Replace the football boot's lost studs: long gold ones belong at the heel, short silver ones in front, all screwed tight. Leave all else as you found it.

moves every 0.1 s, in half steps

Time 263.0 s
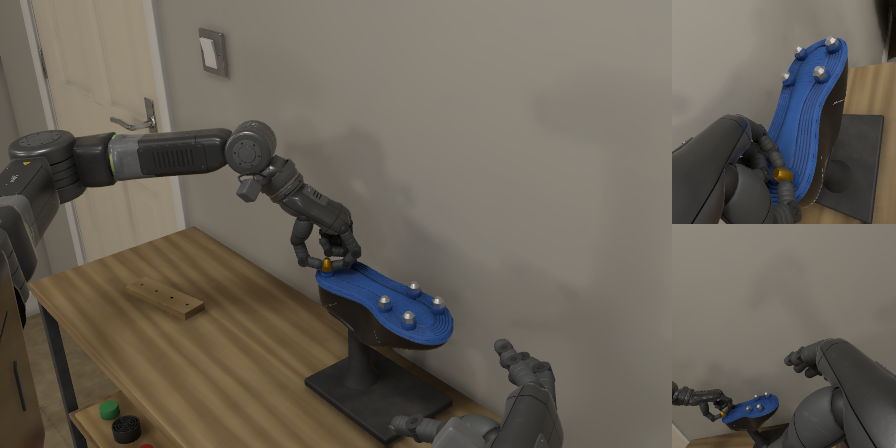C525 R521611387456522587584475549096t515488623i521606624m504606625r487607622l472604602e475655292 L489649513500600499401500515003t518466605i518439607m506457572r490460564l479461558e388604519

L501498497500536500500m500500497r500500497
L501498497500568500500t500492497i501507497m500500497r500500497l501500497e531492504
L502498495500590500500i501508497m500500497
L502498495502604499500m500500497r500500497
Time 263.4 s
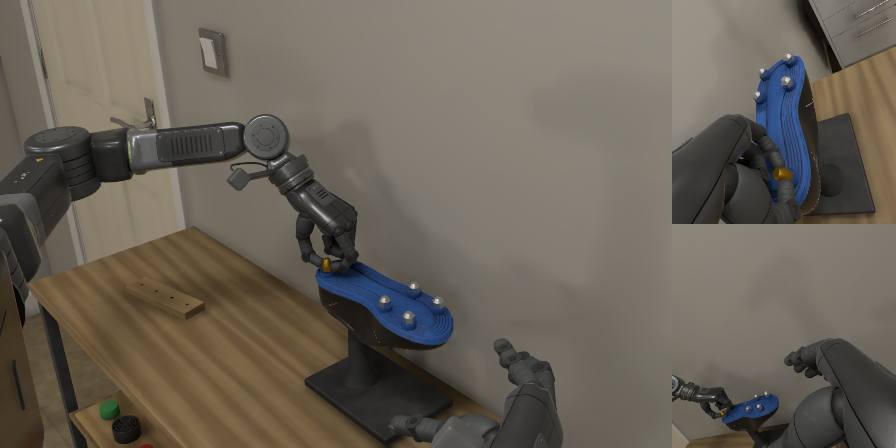C525 R521611387456522587584475549096t515488623i521606624m504606625r487607622l472604602e475655292 L489649513500600500419500558003t518466606i518439607m506457568r491460561l480461555e393603519

L502500495502606499500m500500497r499500497l500500498
L502500493500594500500i501507497m500500497l500500498
L500498494500570500500t500493497i501506497m500500497r500499497
L499498496500536500500t500494497r500499498l500499498
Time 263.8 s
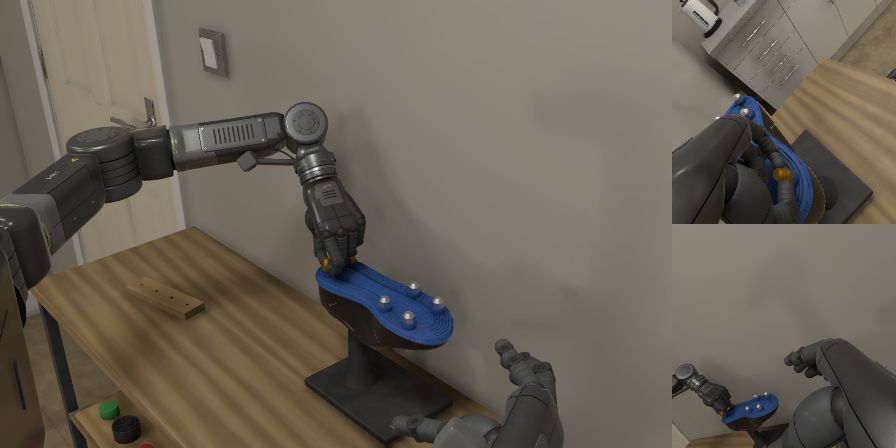C525 R521612387456522587584475549096t515488623i521606624m504606625r487607622l472604602e475655292 L489649512500600499464501593003t518466606i518440607m506457565r490460558l479461553e409603518

Lt501495498i501504498m500499498
Lr499499499
Lt500496498m500499499l500499499
Li500503499m500499499l500499500
L499500496t500499499i500501499
L499500496502496499500t500501500i500499500m500501501r501501500l500501500
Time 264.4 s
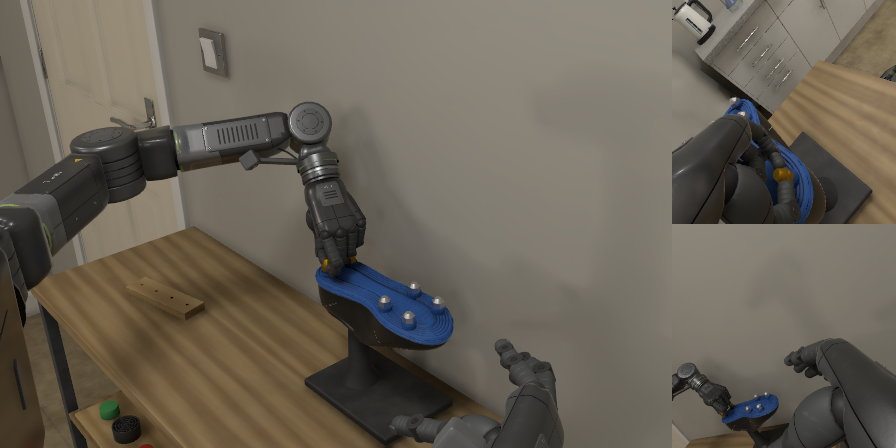C525 R521611387456522587584475549096t515488623i521606624m504606625r487607622l472604602e475655292 L489649512500600499465501594004t518467606i518440607m506455563r490459557l478459551e411603518

L499498496500488500500m500501501
L499494498500476500500t500502500i500498500e476494504
L497496499500448500500t500503500i500497500
L497498499503416501500t500503500i499497500
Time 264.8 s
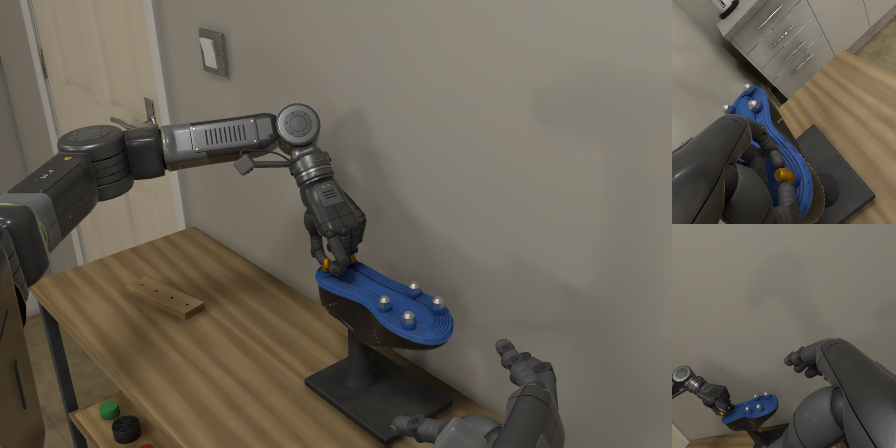C525 R521611387456522587584475549096t515488623i521606624m504606625r487607622l472604602e475655292 L490649513500600500442500582008t518469606i518437607m506456564r491460557l478460551e406603519

L496500499500398500500t500503500
L496498499499396498500t500501500i500499500
L497498499499406498500i500499500m500500502r500500501l501500501
L499496498499420498500m500501506r499499504l501500503
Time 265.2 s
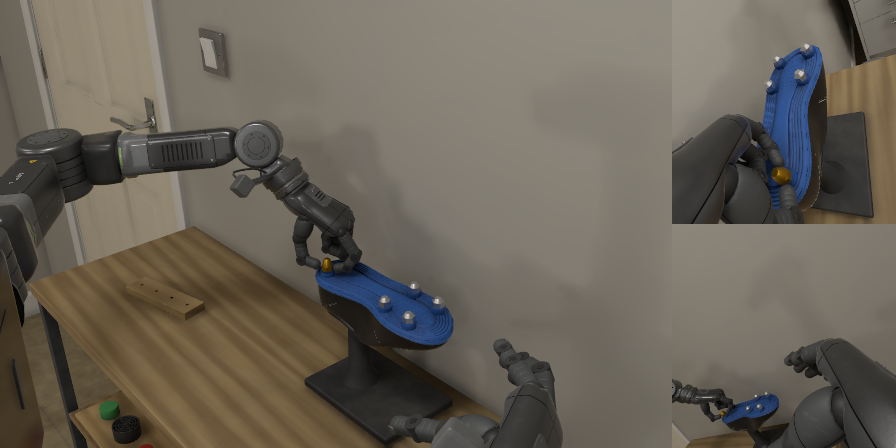C525 R521611387456522587584475549096t515488623i521606624m504606625r487607622l472604602e474655292 L489650513500600500404500528010t518471606i518435607m506456565r491460557l478460552e390603519

L499496498499446498500m500500506r499500505l500499505
L500496500499474498500m500500506l500501505
Lm500500505
Lm500500504r500500502l500500502
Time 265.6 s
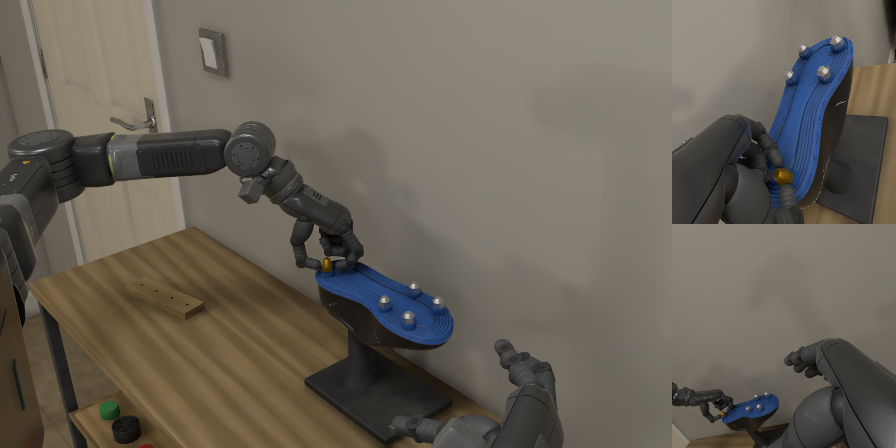C525 R521611387456522587584475549096t515488623i521606624m504606625r487607622l472604602e475655292 L489649513501600499401501510010t518471606i518435607m506457572r490460562l478461557e387604519

Lr500500502l500500502
Lt500497501i500503501r500500504l501500503
L499498496503502501500t500496501i500505501
L499498496501504502500t500496500
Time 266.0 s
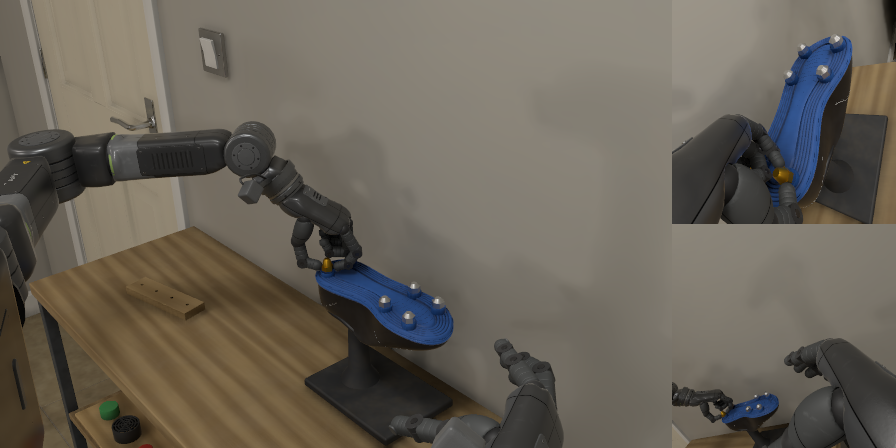C525 R521611387456522587584475549096t515488623i521606624m504606625r487607622l472604602e475655292 L489650513500600500401500511006t518468607i518438609m506457574r490460566l479461560e387604519

L501496497500504500500t500498499i500502498l500500499
L501496497500506500500t500495497i501505496m500500498r500500497l500500497
L501496497500508500500t501492496i502507495m500500497
L501496497500516500500i501507497m500500497r500500497l501500497
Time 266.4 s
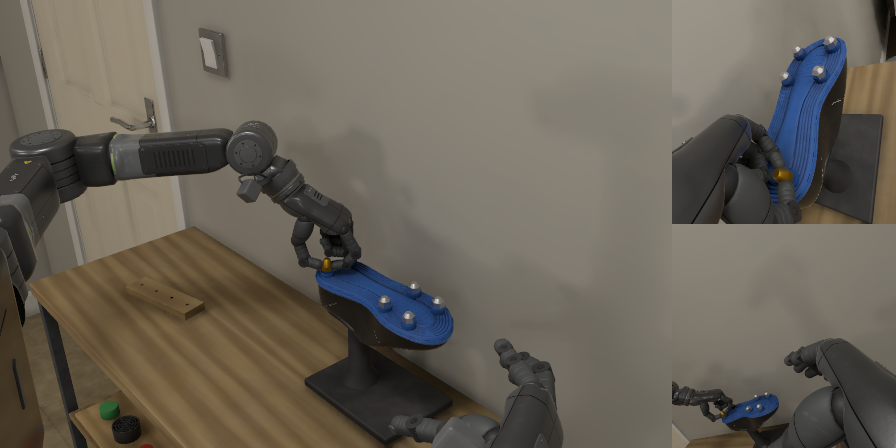C525 R521611387456522587584475549096t515488623i521606624m504606625r487607622l472604602e475655292 L489649513500600499401500516004t518467606i519440607m506457571r490460563l479461557e388604519

L501496497500544500500t501491496i501508497m500500497r500500497l501499497
L502498495502574499500m500500497e537494502
L502498495500594500500m500500497r500500497l500500498
L502498495500606500500t500493497i501507497m500500497r500499497l500500498
